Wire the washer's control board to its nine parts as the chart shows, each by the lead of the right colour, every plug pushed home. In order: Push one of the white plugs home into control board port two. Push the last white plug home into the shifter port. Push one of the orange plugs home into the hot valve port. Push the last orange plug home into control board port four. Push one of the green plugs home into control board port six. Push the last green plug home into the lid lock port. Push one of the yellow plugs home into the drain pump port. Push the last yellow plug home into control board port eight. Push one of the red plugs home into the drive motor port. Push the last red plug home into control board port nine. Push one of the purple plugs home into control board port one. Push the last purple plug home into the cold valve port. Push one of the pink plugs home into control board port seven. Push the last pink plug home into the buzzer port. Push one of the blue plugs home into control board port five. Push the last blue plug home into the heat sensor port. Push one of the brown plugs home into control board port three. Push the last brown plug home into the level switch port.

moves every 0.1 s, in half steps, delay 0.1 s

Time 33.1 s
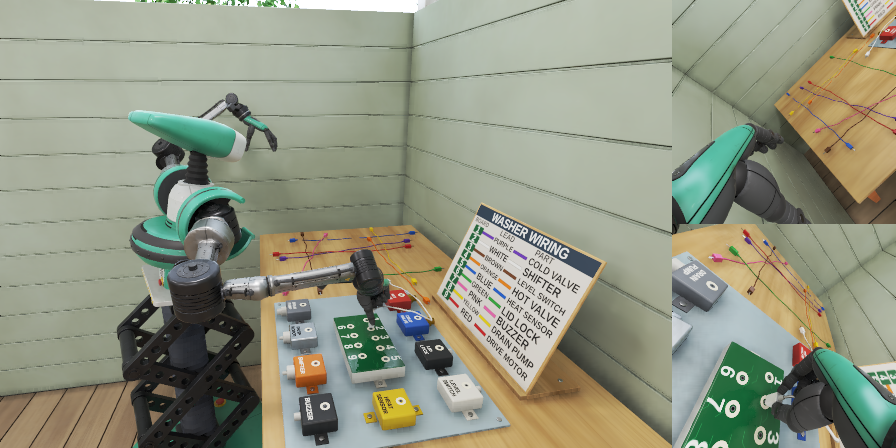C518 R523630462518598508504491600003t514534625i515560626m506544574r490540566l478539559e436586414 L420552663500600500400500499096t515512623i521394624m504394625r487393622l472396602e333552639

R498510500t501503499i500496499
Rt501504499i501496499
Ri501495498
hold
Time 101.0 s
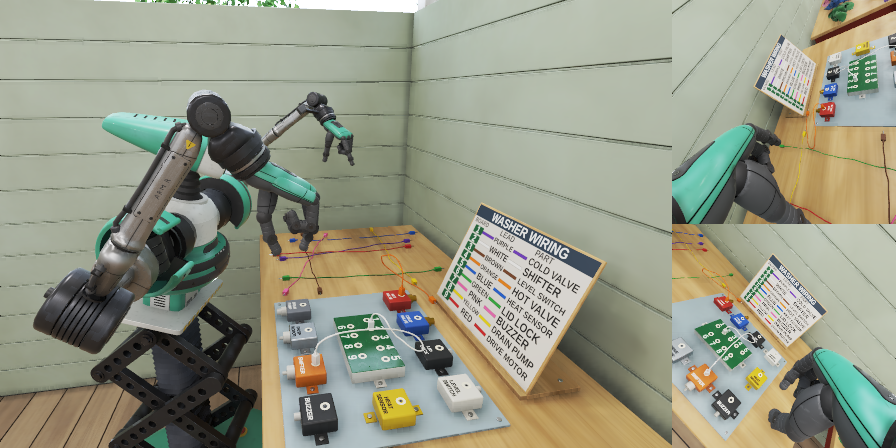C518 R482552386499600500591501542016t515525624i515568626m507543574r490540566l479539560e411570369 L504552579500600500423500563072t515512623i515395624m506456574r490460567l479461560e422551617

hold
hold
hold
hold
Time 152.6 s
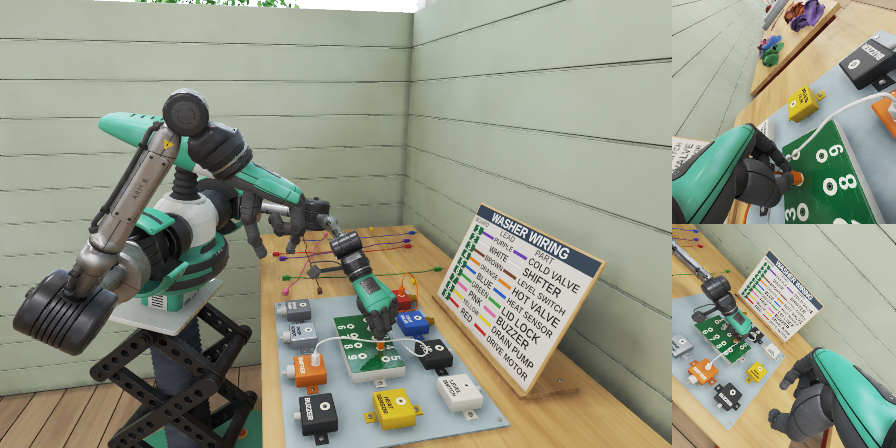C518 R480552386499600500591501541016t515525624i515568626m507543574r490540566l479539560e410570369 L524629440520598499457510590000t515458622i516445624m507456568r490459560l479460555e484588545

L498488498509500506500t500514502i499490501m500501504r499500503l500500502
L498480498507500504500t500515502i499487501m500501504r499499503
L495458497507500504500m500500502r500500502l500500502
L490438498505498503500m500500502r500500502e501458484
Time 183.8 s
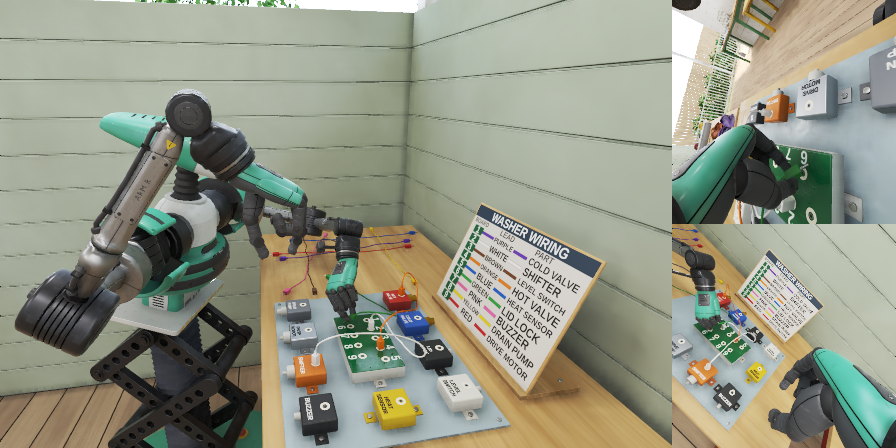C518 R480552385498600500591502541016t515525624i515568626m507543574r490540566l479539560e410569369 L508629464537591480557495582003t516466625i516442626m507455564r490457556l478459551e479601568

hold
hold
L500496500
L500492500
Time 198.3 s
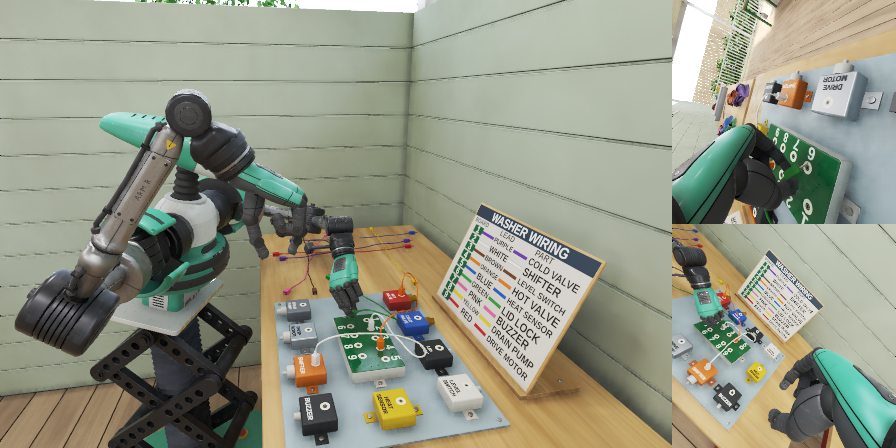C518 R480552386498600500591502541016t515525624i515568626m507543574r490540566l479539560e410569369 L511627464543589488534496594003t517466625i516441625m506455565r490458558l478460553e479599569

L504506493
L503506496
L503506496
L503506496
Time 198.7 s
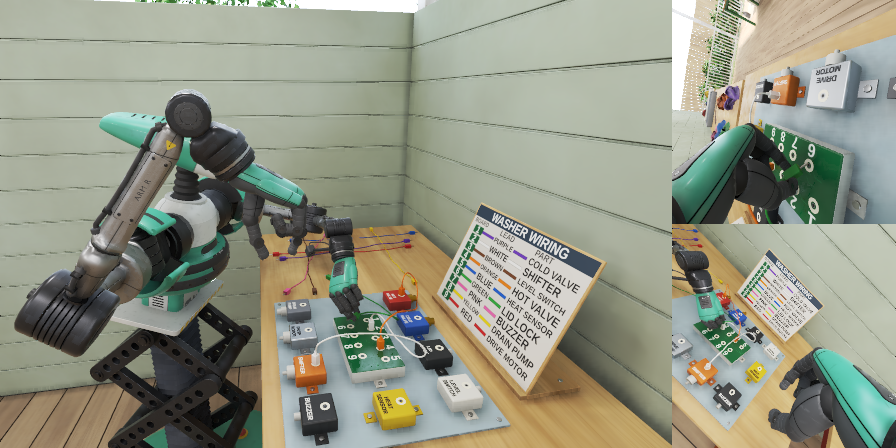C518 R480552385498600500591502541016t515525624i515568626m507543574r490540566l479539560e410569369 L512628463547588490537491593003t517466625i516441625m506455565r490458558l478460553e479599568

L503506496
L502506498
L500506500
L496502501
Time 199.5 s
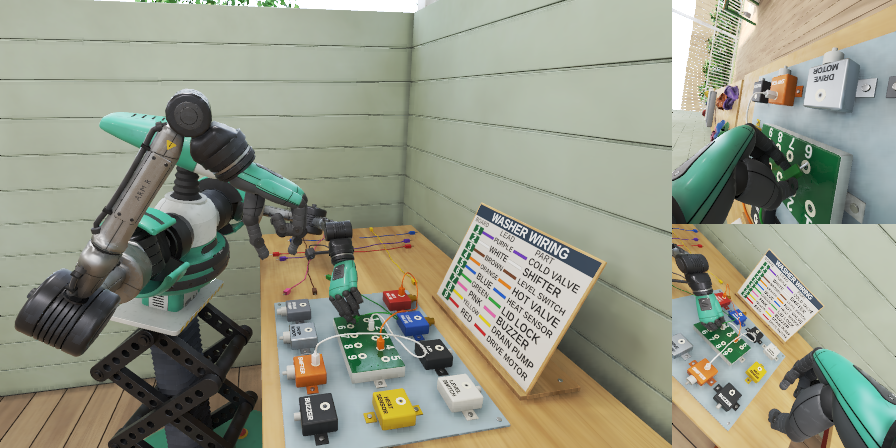C518 R480552385498600500591502541016t515525624i515568626m507543574r490540566l479539560e410569369 L511629462547588490537491593003t517466625i516441625m506455565r490458558l478460553e479600568

L489498502
L489498502
L489498502
L493500503
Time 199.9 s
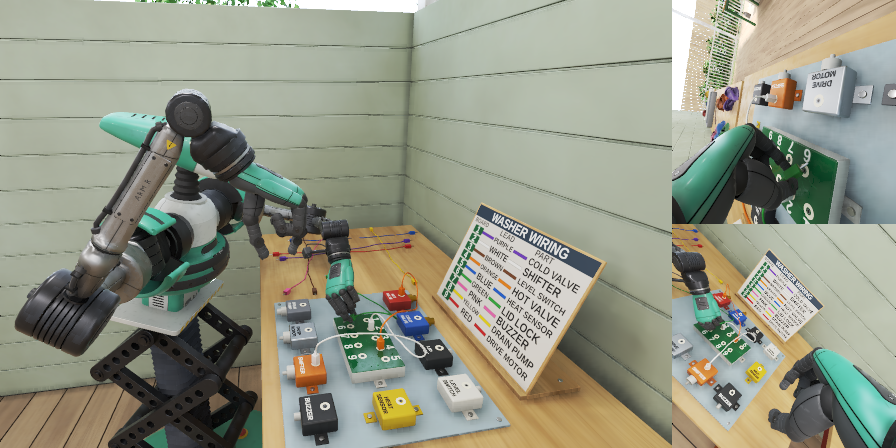C518 R480552385498600500591502541016t515525624i515568626m507543574r490540566l479539560e410569369 L509629463547588490537491593003t517466625i516441625m506455565r490458558l478460553e479600569

hold
hold
hold
L500494500
L500490500
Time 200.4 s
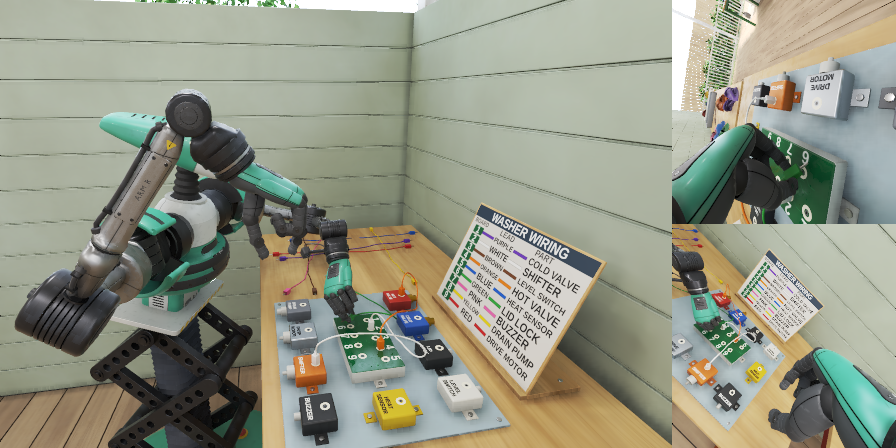C518 R480552385498600500591502541016t515525624i515568626m507543574r490540566l479539560e410569369 L508629463547588490537491593003t517466625i516441625m506455565r490458558l478460553e479600569

L500486500
L500484502
L502484502
L502486502
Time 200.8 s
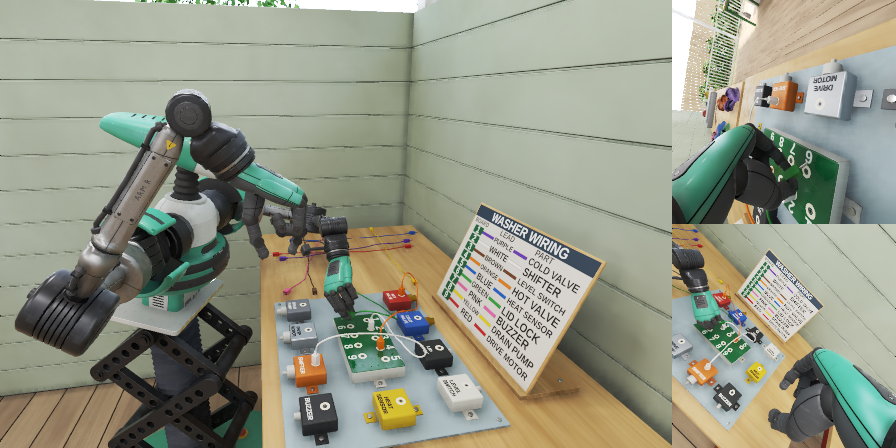C518 R480552385498600500591502541016t515525624i515568626m507543574r490540566l479539560e410569369 L508626463547588490537491593003t517466625i516441625m506455565r490458558l478460553e479599569

L502490502
hold
hold
hold
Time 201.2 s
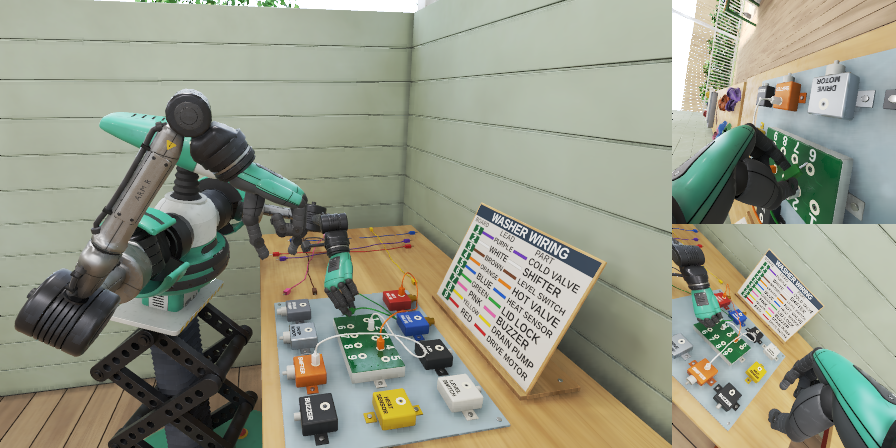C518 R480552385498600500591502541016t515525624i515568626m507543574r490540566l479539560e410569369 L508625464547588490537491593003t517466625i516441625m506455565r490458558l478460553e479598569

L500504498498504489500
L502508498496506479500
L502510498494508470500
L504510501492508470500
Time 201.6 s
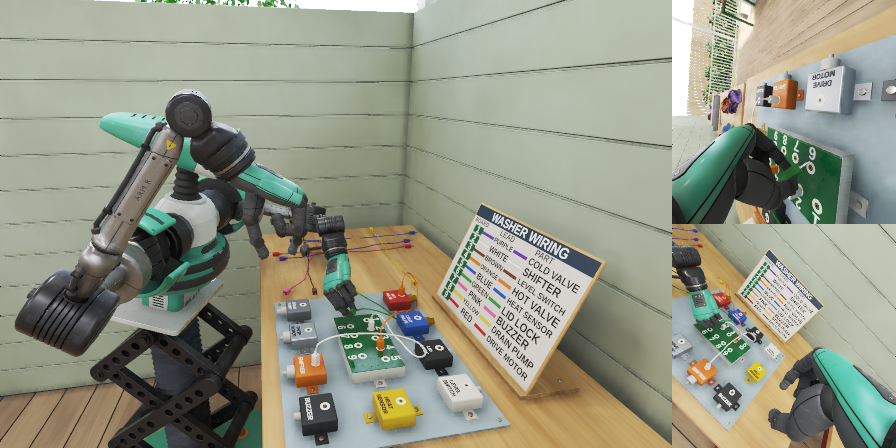C518 R480552385498600500591502541016t515525624i515568626m507543574r490540566l479539560e410569369 L509626463557581486539489592003t517466625i516441625m506455565r490458558l478460553e478600571

L502510498492508470500
L504510499493508472500t501493498i500505499
L502510498
L502508498499502494500
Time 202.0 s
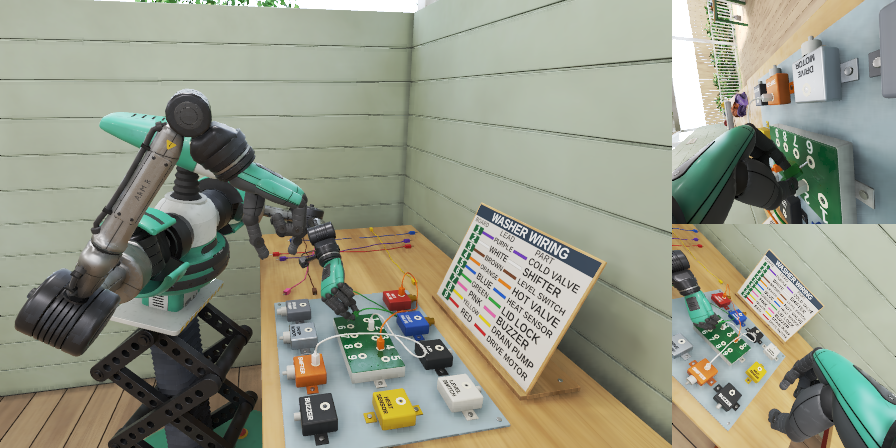C518 R480552385498600500591502541016t515525624i515568626m507543574r490540566l479539560e410569369 L510627463569569480541486590003t517466624i516441626m506455565r490458558l478460553e476602575

L503508496
L503508496
L503508496
L503506496
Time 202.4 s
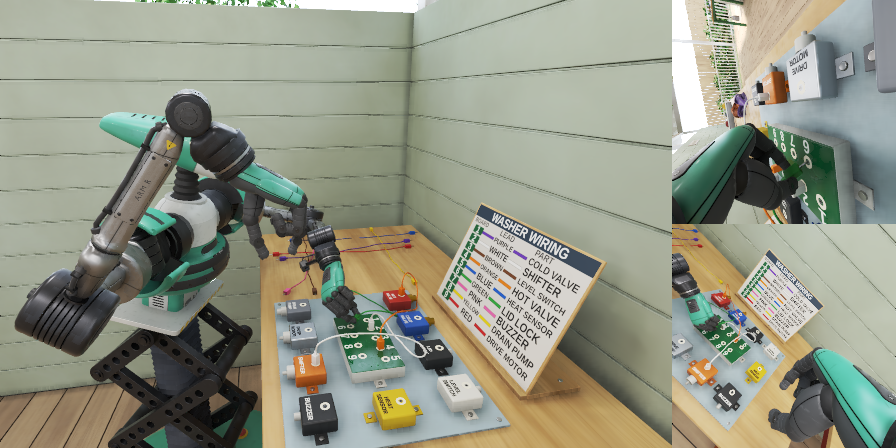C518 R480552385498600500591502541016t515525624i515568626m507543574r490540566l479539560e410569369 L511629462569569480541485590003t517466624i516441626m506455565r490458558l478460553e476603574

L501506496
L500504500
L495502503e501496504
L491500504i501508498e501494506
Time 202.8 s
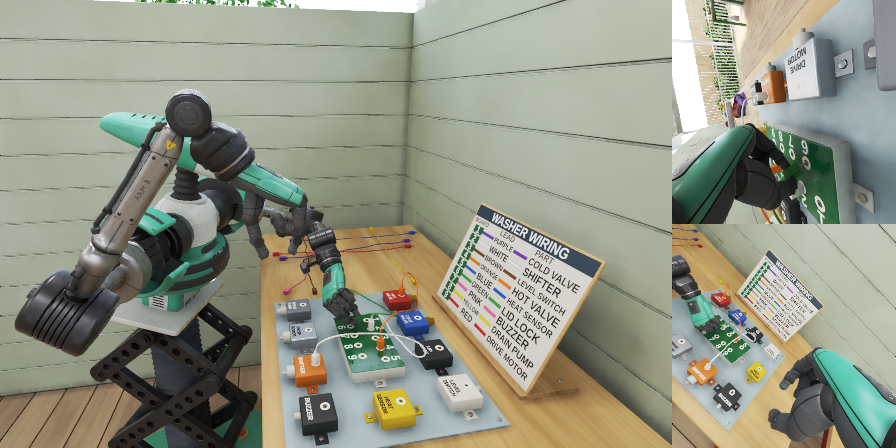C518 R480552385498600500591502541016t515525624i515568626m507543574r490540566l479539560e410570369 L511629462569569480541485590003t516466624i516440626m506455565r490458558l478460553e476603574

L489500504t502493498i501509497
L491496504t501494499i501508498m500500499r500499499l500499499
L491498506t501495499i501507498
L489498506t501493498i501508497
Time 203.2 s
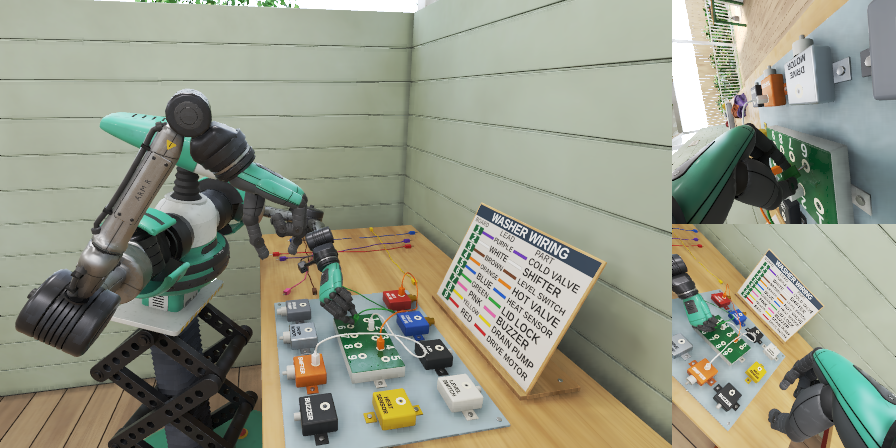C518 R480552385499600500591501541016t515525624i515568626m507543574r490540566l479539560e410570369 L509629462569569480541485590003t516466625i516441626m506455565r490458558l478459552e476603575

L489498504t501492498i501509497
L491498502t501494498i501506498
Lm500500501
L498500502r500500501l501501501
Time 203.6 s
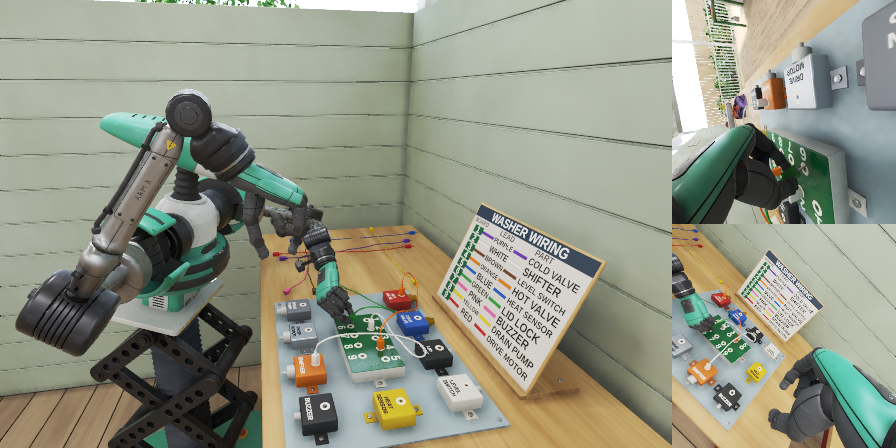C518 R480552385498600500591502541016t515525624i515568626m507543574r490540566l479539560e410570369 L508629463569569480541485590003t517466624i516441625m506455565r490457557l478459552e475603576

hold
hold
hold
L500494500
L500490500
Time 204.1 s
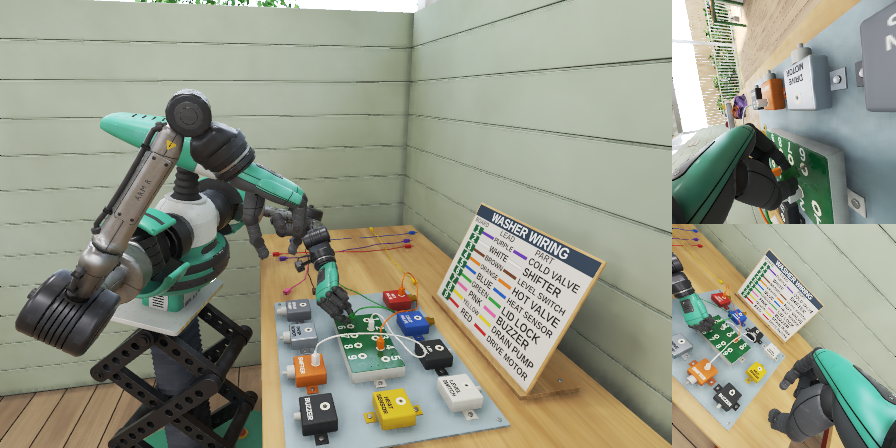C518 R480552385498600500591502541016t515525624i515568626m507543574r490540566l479539560e410570369 L508629463569569480541485590003t517466624i516441625m506455565r490458558l479460553e475603576

L502486498
L505484495
L509482494
L509486494
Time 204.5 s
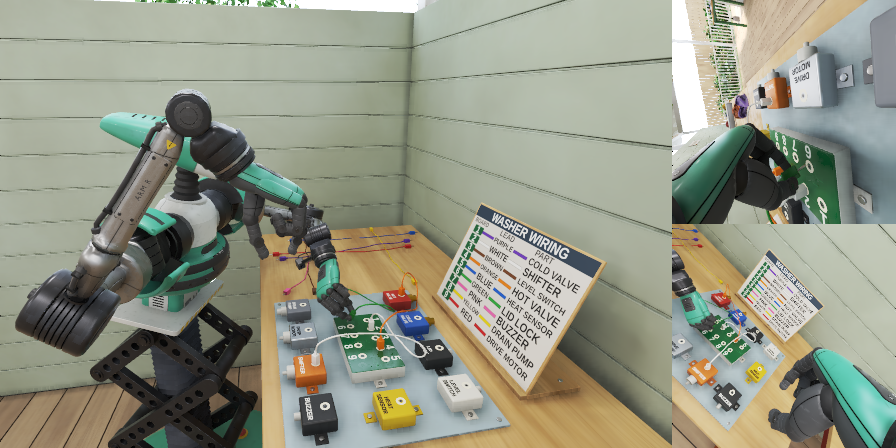C518 R480552385498600500591502541016t515525624i515568626m507543574r490540566l479539560e410570369 L509626462569569480541485590003t517466624i516441625m506455565r490458558l479460553e476601575

L505492497
hold
L500498502
hold
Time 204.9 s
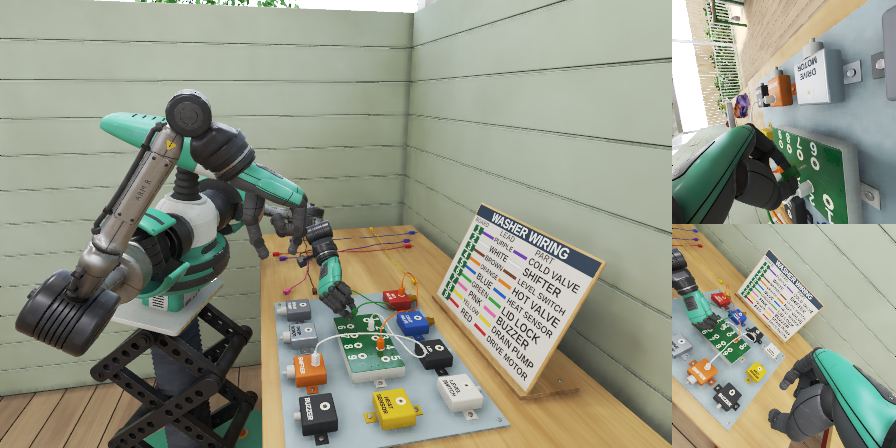C518 R480552385498600500591502541016t515525624i515568626m507543574r490540566l479539560e410570369 L509625462569569480541485590003t517466624i516441625m506455565r490458558l479460553e477601574

hold
hold
L502514500494498499500
L505526503492496498500
L506526501494496499500t500493499i501507498
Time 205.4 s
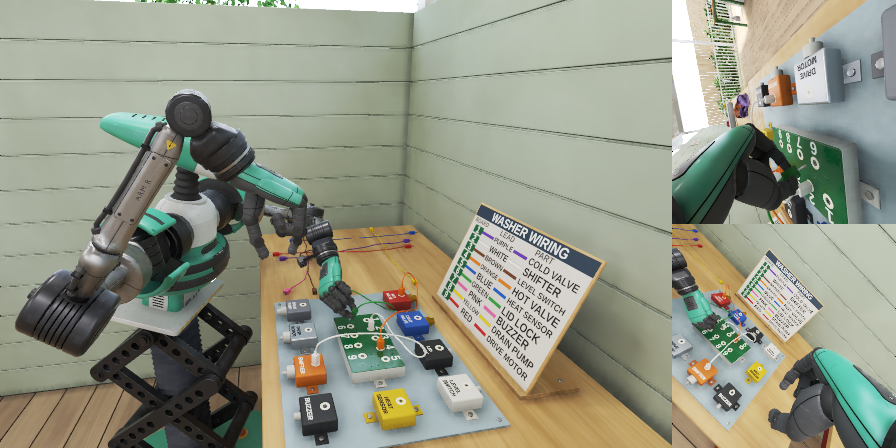C518 R480552385499600500591501541016t515525624i515568626m507543574r490540566l479539560e410570369 L510627462570568479540487591003t517466624i516441625m506455565r490458558l479460553e475603576

L505512497t500494499i501506498
L506506493498500500500
L506504493r500501500
L503506496
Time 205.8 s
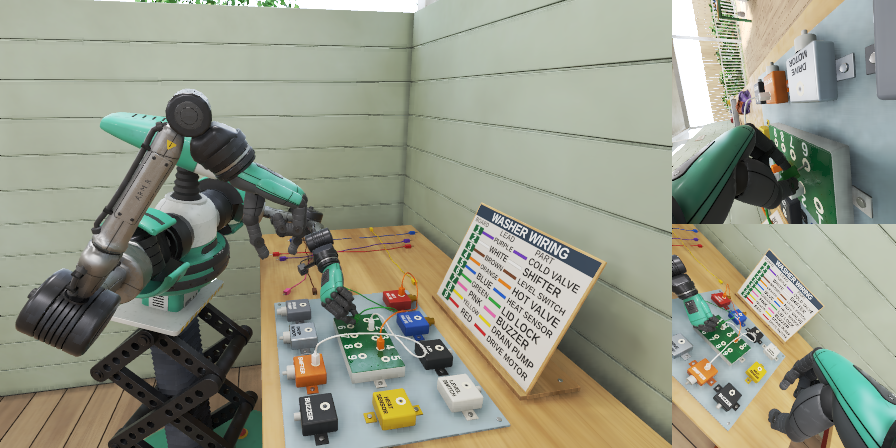C518 R480552385498600500591502541016t515525624i515568626m507543574r490540566l479539560e410570369 L511630461570568478539489591003t517466625i516441625m506455565r490458558l479460553e475604575

L500506500
L495502503
L493498505
L491498506
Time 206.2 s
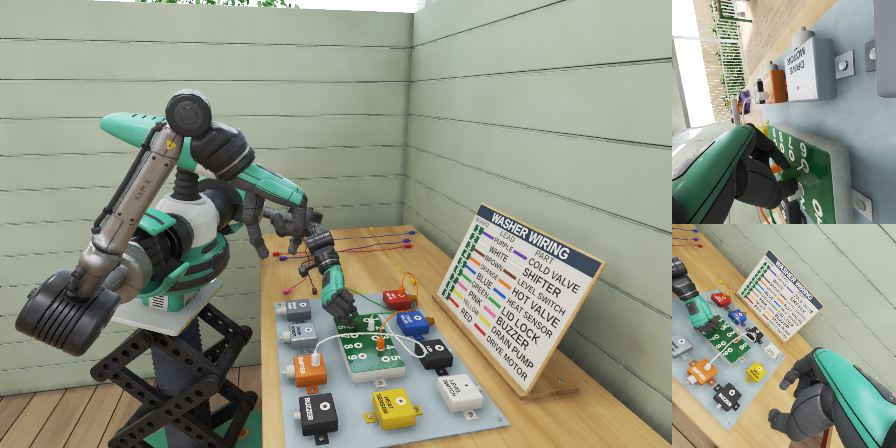C518 R480552385498600500591502541016t515525624i515568626m507543574r490540566l479539560e410570369 L511630461570568478539489591003t516467625i516441625m506455565r490458559l479460553e475605575

L491498506
L491498504
L491498504t501493498
L491498504
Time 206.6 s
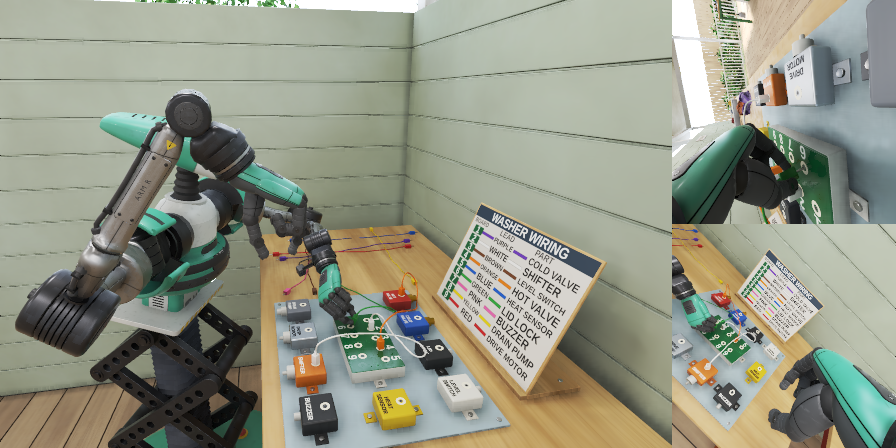C518 R480552385498600500591502541016t515525624i515568626m507543574r490540566l479539560e410570369 L509630462570568478539489591003t516466625i516441625m506455565r490458559l479460553e474605577

L493498505
L495498503t501494498
hold
hold
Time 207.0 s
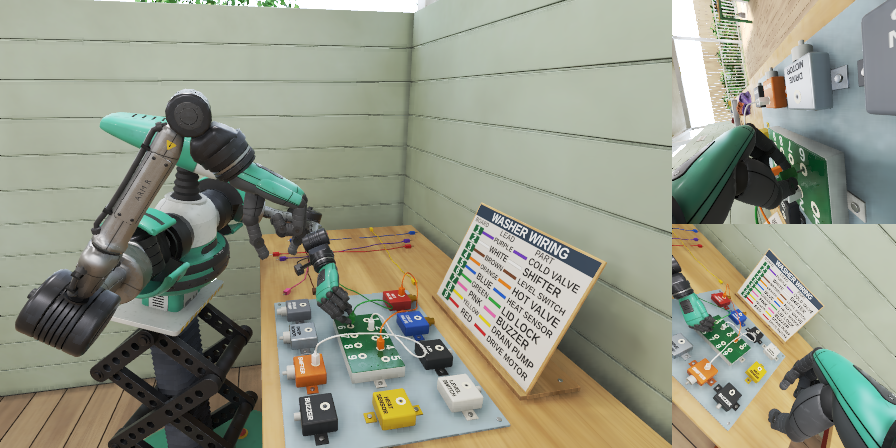C518 R480552385498600500591502541016t515525624i515568626m507543574r490540566l479539560e410570369 L508630463570568478539489591003t516466625i516441625m506455565r490458559l479460553e474605577

hold
L500496502
L500492502
L498486500
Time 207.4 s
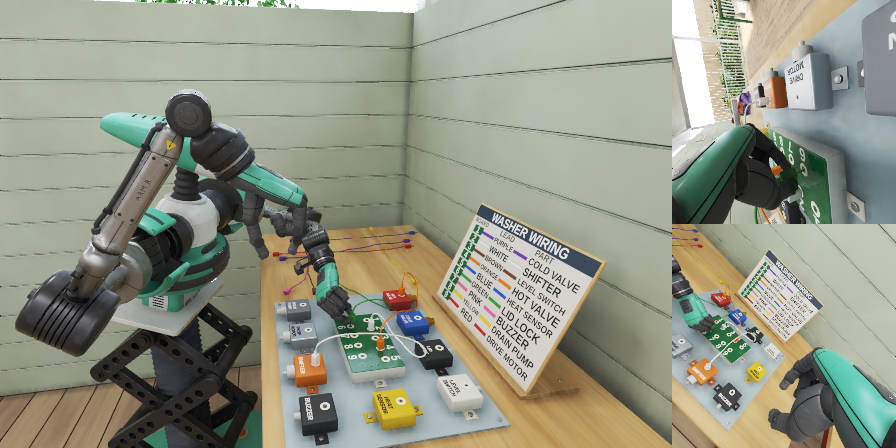C518 R480552385498600500591502541016t515525624i515568626m507543574r490540566l479539560e410570369 L508629463570568478539489591003t517466624i516441625m506455565r490458559l479460553e474605577

L496484499
L496484499
L498486500
L498490500
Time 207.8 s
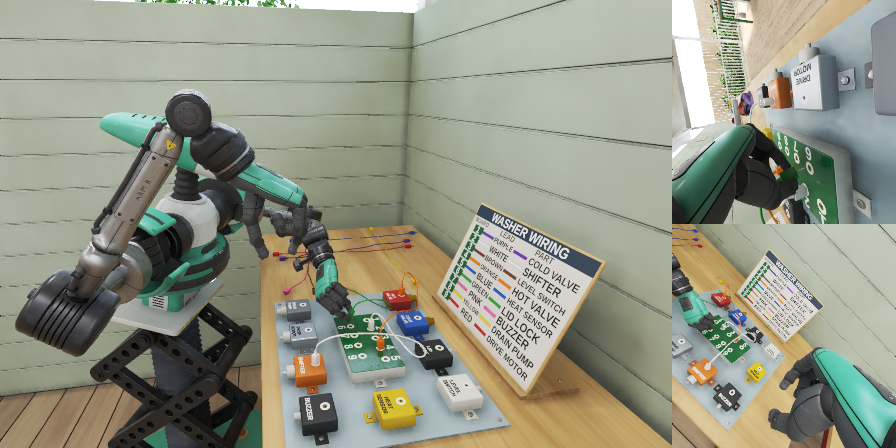C518 R480552385498600500591502541016t515525624i515568626m507543574r490540566l479539560e410570369 L507626463570568478539489591003t517466624i516441625m506455565r490458559l479460553e475603577

hold
hold
hold
L505510503491496504500
L511518504484494507500
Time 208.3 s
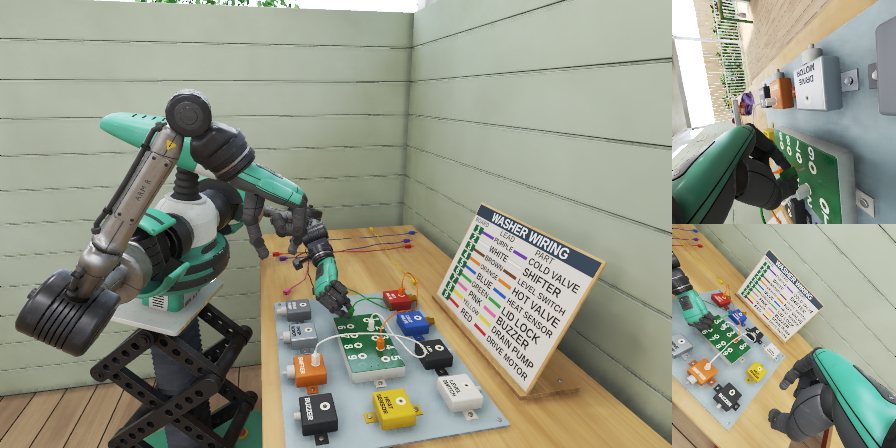C518 R480552385499600500591501541016t515525624i515568626m507543574r490540566l479539560e410570369 L507626463570568477538491592003t517466624i516441625m506455565r490458559l479460553e474604578

L511518504489494506500
L508510500
L505506497
L503506495
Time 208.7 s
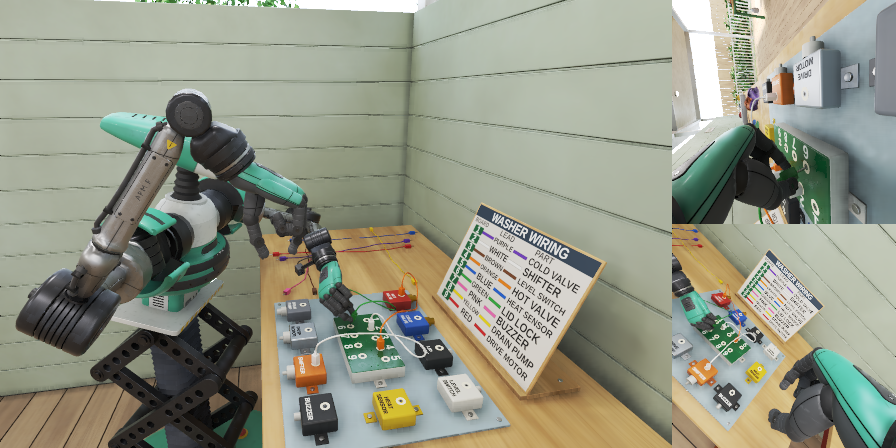C518 R480552385498600500591502541016t515525624i515568626m507543574r490540566l479539560e410570369 L509629463569569476536497593003t517466624i516441625m506455565r490458559l479460553e473606579

L503504495
L505504495
L503506496
L500506498
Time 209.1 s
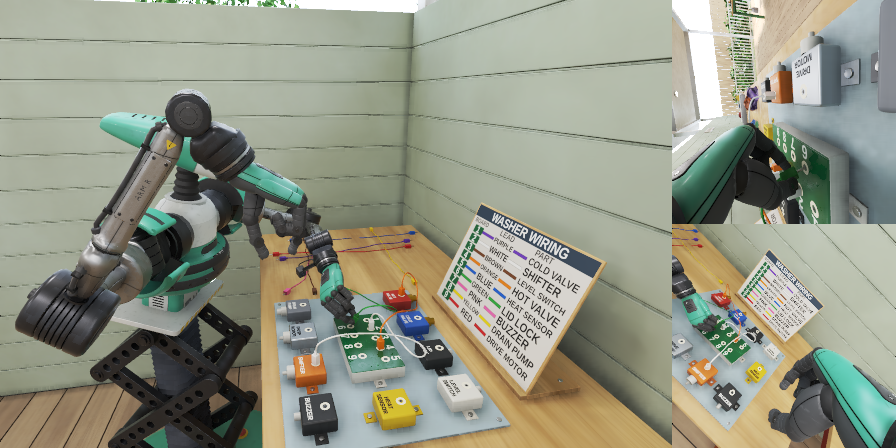C518 R480552385499600500591502541016t515525624i515568626m507543574r490540566l479539560e410570369 L510630462569569476536497593003t517466624i516441625m506455565r490458559l479460553e473607578

L496504501
L493500505
L491500506
L491498504
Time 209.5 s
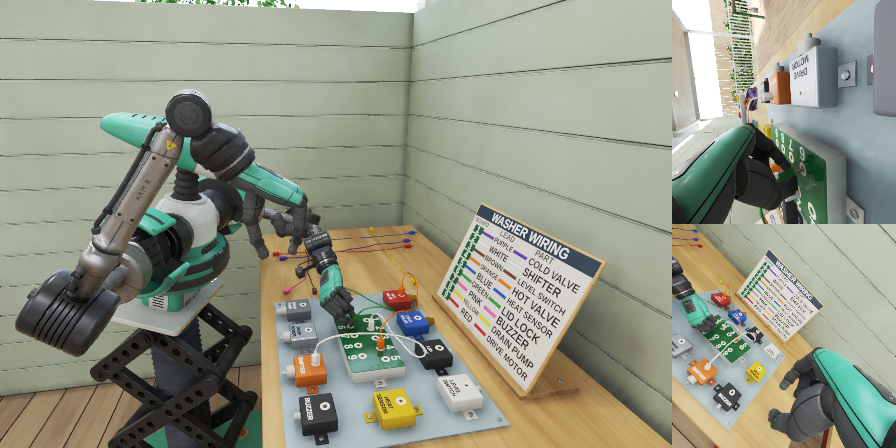C518 R480552385498600500591502541016t515525624i515568626m507543574r490540566l479539560e410570369 L509631463569569476536497593003t516466624i516441625m506455565r490458559l479460553e473607578

L491498504
L493500505
hold
hold
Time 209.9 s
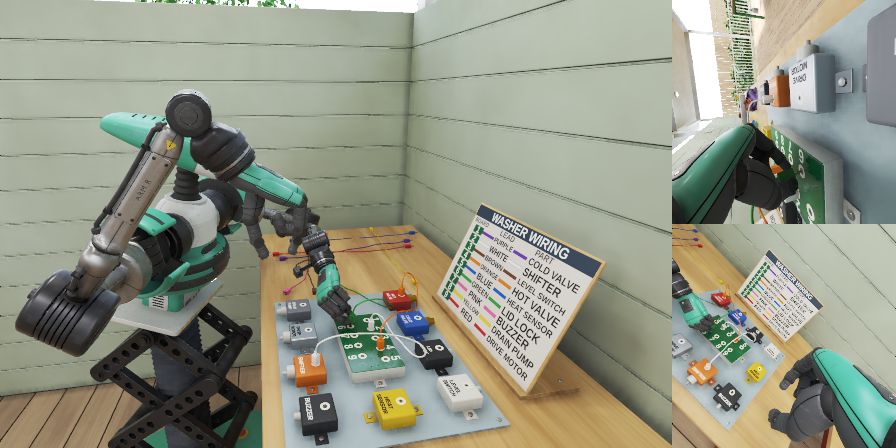C518 R480552385498600500591502541016t515525624i515568626m507543574r490540566l479539560e410570369 L508631463569568476536497593003t517466624i516441625m506455565r490458559l479460553e472607579

hold
hold
L498500502
Lt501492498i501508498
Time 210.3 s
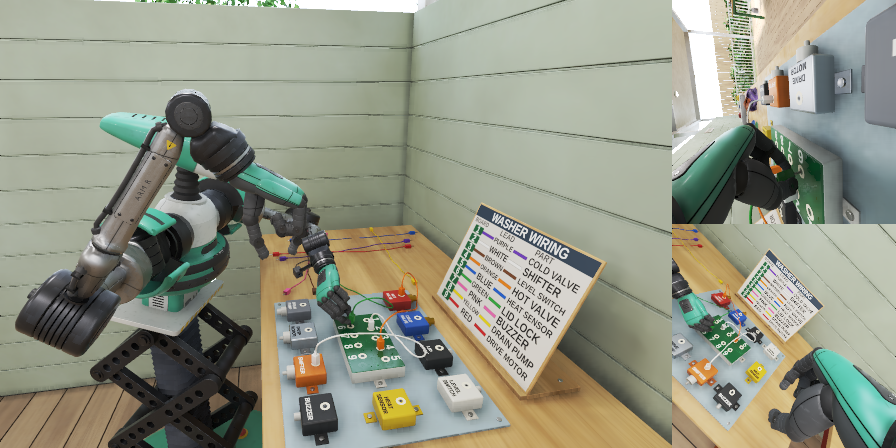C518 R480552385498600500591502541016t515525624i515568626m507543574r490540566l479539560e410570369 L508631464569569476536497593003t517466624i516441625m506455565r490458559l479460553e472607579

L498500502t501491497i501509497m500500499r500499499l500499499
L500502502m500500498r500499498
L500504502l500499498
L500506502
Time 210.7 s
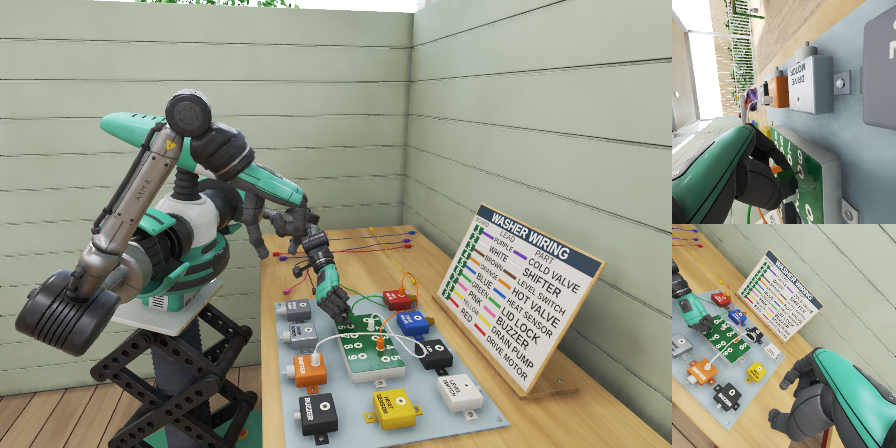C518 R480552385499600500591502541016t515525624i515568626m507543574r490540566l479539560e410570369 L507631464569568476536497593002t517466624i516441625m506455564r490458557l478459552e472607580

L500508502t501490498i502510497m500500499r500499499
L500508502t501489497i502512496
L500510502t501487496i502514495
Lt502485495i503516494
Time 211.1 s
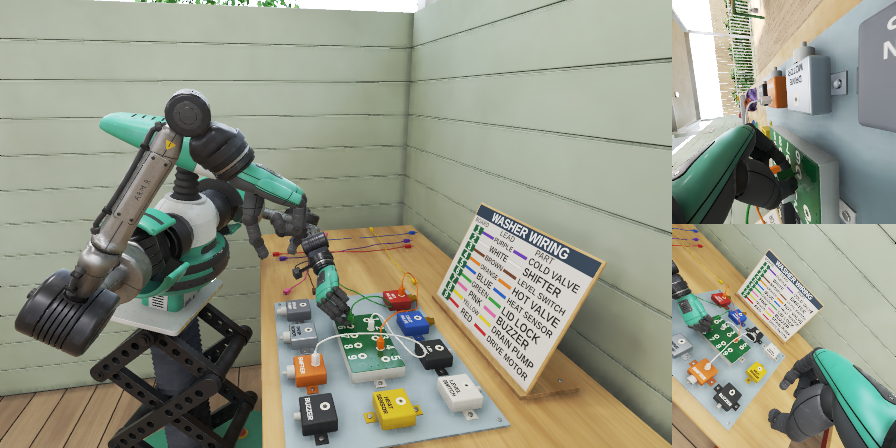C518 R480552385499600500591501541016t515525624i515568626m507543574r490540566l479539560e410570369 L507632464569568476536497593002t516465624i516441625m506455563r490457556l478458551e471608580

L502508500t502483494i503518493
L502504500500500500500t503482493i504520492
hold
hold
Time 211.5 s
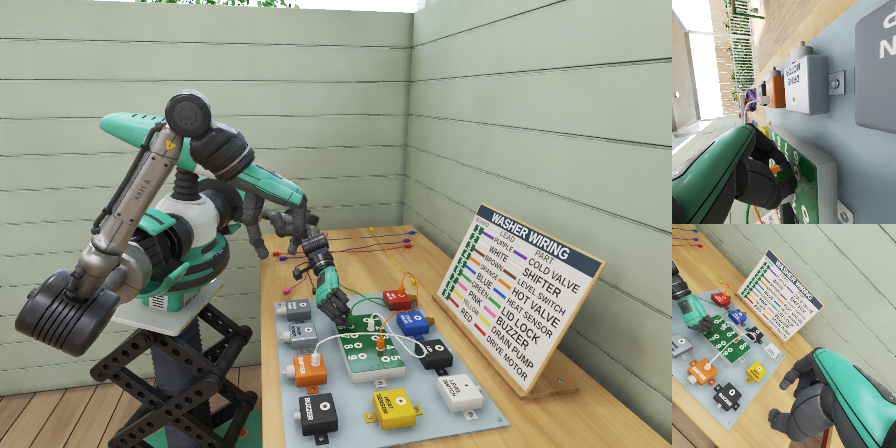C518 R480552385498600500591502541016t515525624i515568626m507543574r490540566l479539560e410570369 L507632464569568475536497593001t517464624i519441626m506455563r490457556l478458551e471608580

Lt502483494
hold
L502504502501500504500t501488496i499515494
L504500503505500517500t500496499i499504499
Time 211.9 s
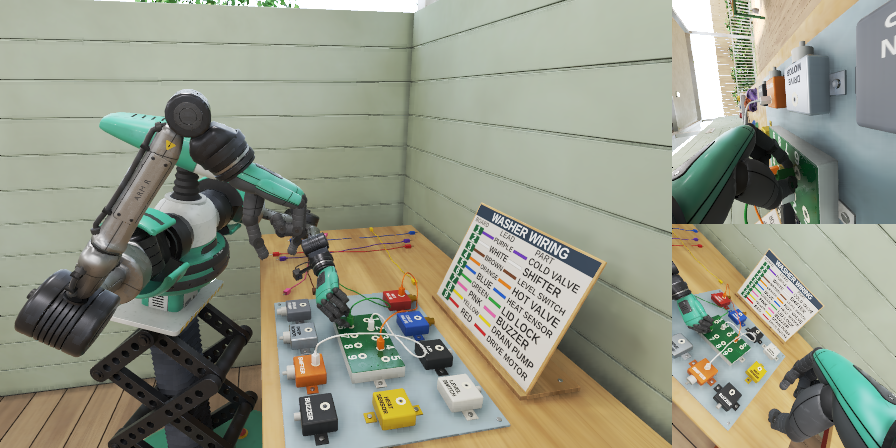C518 R480552385499600500591501541016t515525624i515568626m507543574r490540566l479539560e410570369 L507632464568569475536498593001t517464624i519441626m506455563r490457556l478458551e471608580

L506496501508498530500t500501500i500499500
L508492500510498539500t501501500i501499500
L507486497512500541500t501502500i501499500
L509464498512500539500t501502500i501498500
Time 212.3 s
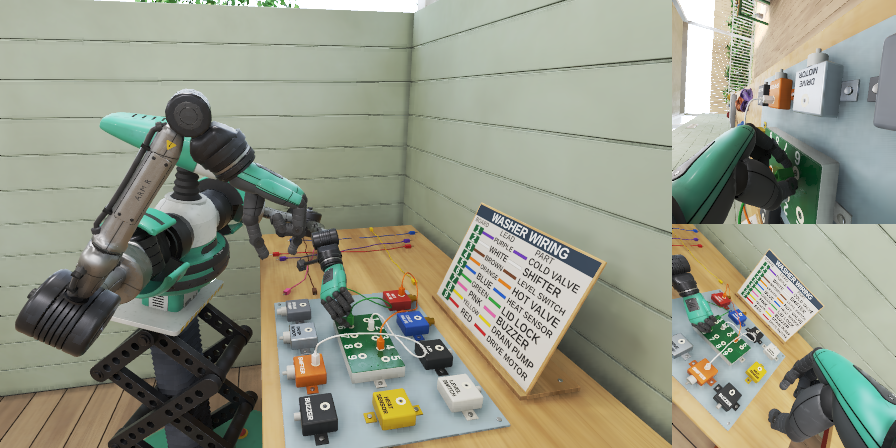C518 R480552385498600500591502541016t515525624i515568626m507543574r490540566l479539560e410570369 L508632464550584481536500593004t517466624i519438626m506455563r490457556l478458551e475604575

L507450497513500535500t500504500i501497500
L504460499508500522500t500503500
Lt499502500i499498500m500501503r500502502l500501501
Lt499501500i497499500m500500506r500501503l500501503
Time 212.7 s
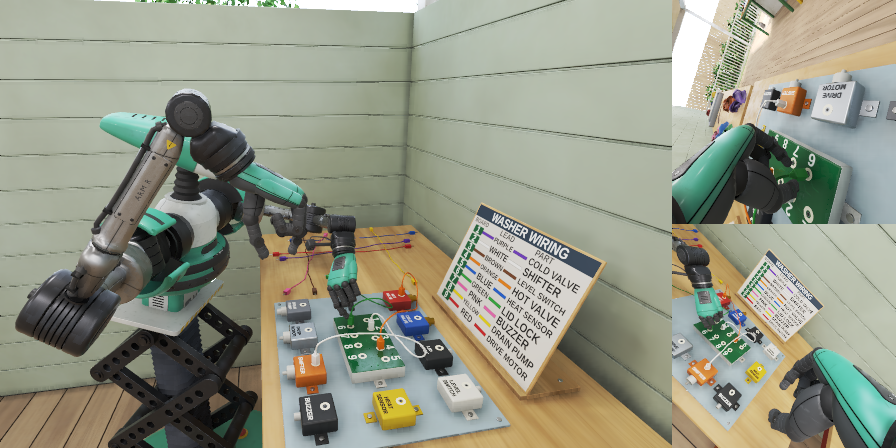C518 R480552385499600500591502541016t515525624i515568626m507543574r490540566l479539560e410570369 L508625464535592486536500593009t517470624i519436626m506456564r490457557l478459551e479600570

Lm500500506r500502507l500501503
Lt499500500i497502499m500500509l501501506
L500500500501500504500t499496500i499507499r500501507l501501506
L502498500503500513500i499506500r500501504l501501505e506490491
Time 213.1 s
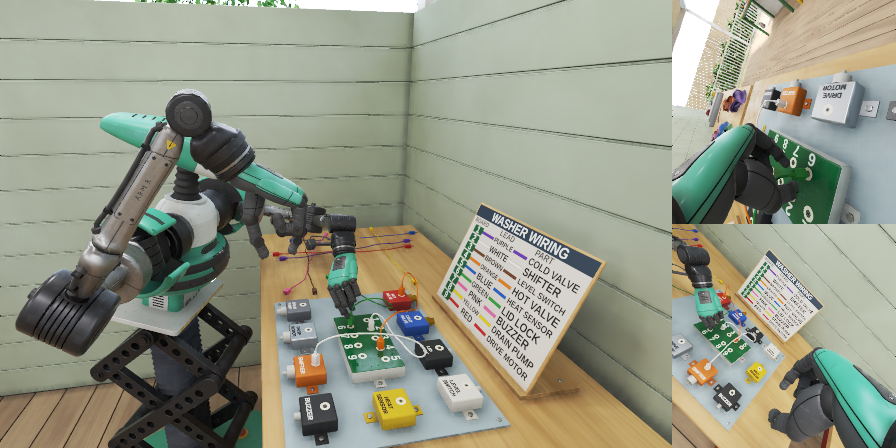C518 R480552385499600500591502541016t515525624i515568626m507543574r490540566l479539560e410570369 L508626464535593486536501593007t516469624i516437625m506456573r490459564l479460557e479600570

L502498498504500519500t499496500m500500501
L502498498504500521500t499500500i500501500
L502498498504500521500t500492498i501508497m500500499r500500499l500500499
L504498499502500521500t500498500i500502500m500501500r499500500l500501500
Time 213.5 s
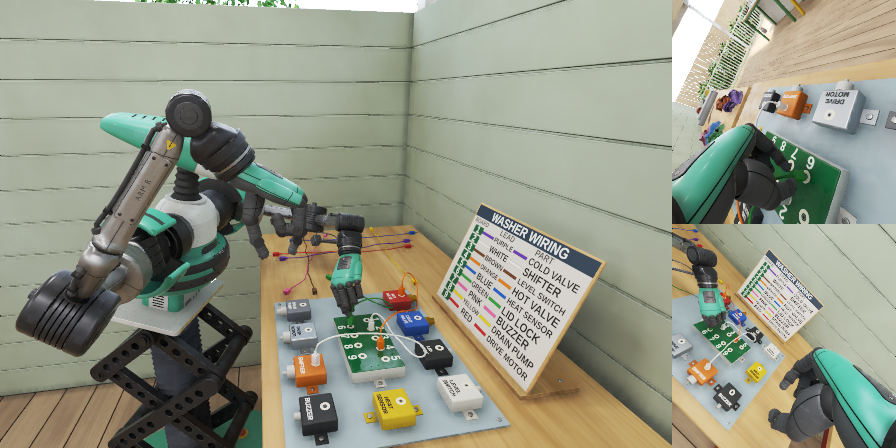C518 R480552385498600500591502541016t515525624i515568626m507543574r490540566l479539560e410570369 L508625464521597489536503593001t515465624i516443625m506456574r490460566l479461559e480598566

L504500501499502516500t501496499i501505499m500500499r500500499l500500499
L502502502494502509500t501492497i502509497m500500497r500500498l500499498
L502504502t500501501i500498501m500499500r500500501l500500501
L500508502i499495501m500500501r500500501l500500501
